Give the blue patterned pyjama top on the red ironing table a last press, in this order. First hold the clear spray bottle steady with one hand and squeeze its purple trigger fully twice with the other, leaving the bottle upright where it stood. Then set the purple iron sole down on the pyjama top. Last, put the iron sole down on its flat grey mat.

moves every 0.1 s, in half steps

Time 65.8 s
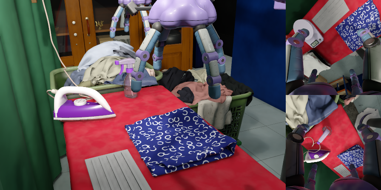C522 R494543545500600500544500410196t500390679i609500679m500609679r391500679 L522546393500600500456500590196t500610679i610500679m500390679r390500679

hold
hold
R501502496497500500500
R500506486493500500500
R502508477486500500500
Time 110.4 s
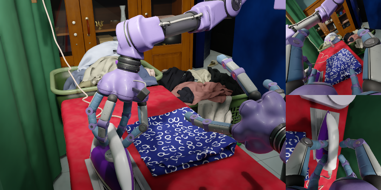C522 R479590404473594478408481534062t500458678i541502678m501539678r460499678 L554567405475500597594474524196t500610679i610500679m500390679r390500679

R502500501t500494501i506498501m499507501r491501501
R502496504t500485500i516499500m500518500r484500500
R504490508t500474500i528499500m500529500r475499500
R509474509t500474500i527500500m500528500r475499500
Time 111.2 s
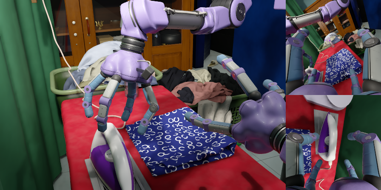C522 R482577407472593477408481534129t500426679i574500679m500574679r426500679 L554567405475500597594474524196t500610679i610500679m500390679r390500679

R520424514
R517434510
R514446508
R508460506
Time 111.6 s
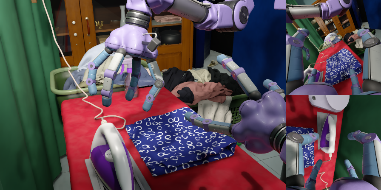C522 R486563410472593477408481534129t500426679i574500679m500574679r425500679 L554567405475500597594474524196t500610679i610500679m500390679r390500679

R507474505
R503488502
hold
hold
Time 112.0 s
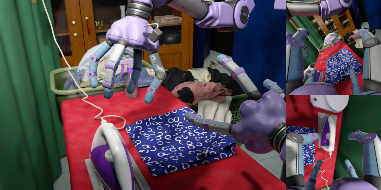C522 R486559411473594478408481534129t500426679i574500679m500574679r425500679 L554567405475500597594474524196t500610679i610500679m500390679r390500679

hold
hold
hold
R500502500
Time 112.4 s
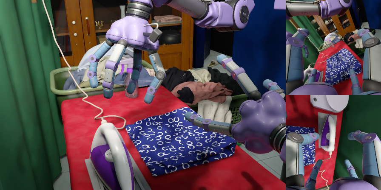C522 R486559411473594478408481534129t500426679i574500679m500574679r425500679 L554567405475500597594474524196t500610679i610500679m500390679r390500679

hold
R500502500
hold
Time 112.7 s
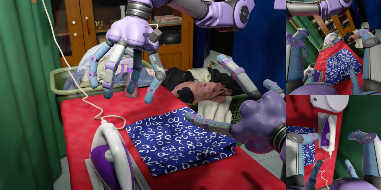C522 R486559411473594478408481534129t500426679i574500679m500574679r425500679 L554567405475500597594474524196t500610679i610500679m500390679r390500679

hold
hold
hold
hold
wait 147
done
